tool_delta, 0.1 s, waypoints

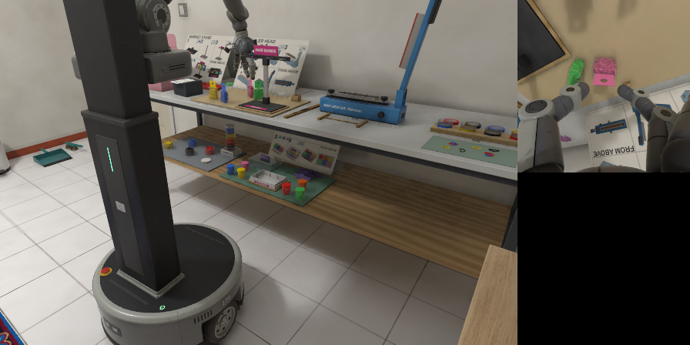R -50 305 1766, 17 99 3, -37 3 93, 41, tips 0 -34 176, 30 125 157, 0 31 178, -30 124 157. Base. Camera 1211, -1 43 90, 100 2 0

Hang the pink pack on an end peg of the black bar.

R502500517500500499501t500501499i500499501m500500500r500500499 B500500500
